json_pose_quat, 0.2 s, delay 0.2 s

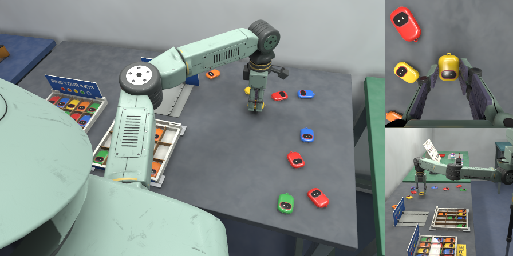R 834 -135 44, 0 0 -100, -100 -6 0, 39. Base. Camera 117 -201 736, 60 26 -75, 30 -95 -9
{"arm": {"position": [0.834, -0.135, 0.044], "rotation": [0.000, -0.729, 0.684, 0.000], "gripper": 0.039}, "base": [0.000, 0.000, 0.000]}

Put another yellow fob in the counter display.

{"arm": {"position": [0.800, -0.077, 0.053], "rotation": [0.000, -0.795, 0.607, -0.002], "gripper": 0.033}}
